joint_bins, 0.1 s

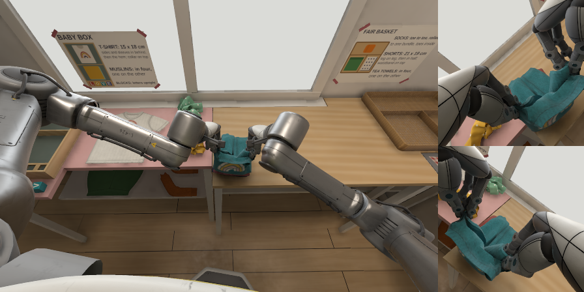R joints 33 28 -49 123 23 -90 54, 547 -41 1046, -9 8 -99, 95 30 -6, 0, tips 17 41 135, 25 54 135, 7 55 137, -12 51 131. L joints 68 53 -97 129 23 -68 103, 543 91 1045, -3 -8 -100, -99 15 2, 0, tips 18 -48 134, 29 -60 137, 7 -49 132, -11 -52 131. Torso joints 904. Base. Head 9 52. Camera 131 12 1596, 61 9 -79, 15 -99 0

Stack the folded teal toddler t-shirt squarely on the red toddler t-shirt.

130 127 130 123 132 130 126 0 128 128 128 128 128 128 128 128 128 128 128 128 129 127 129 124 134 132 125 0 128 128 128 128 128 128 128 128 128 128 128 128 128 128 128 128 128 128
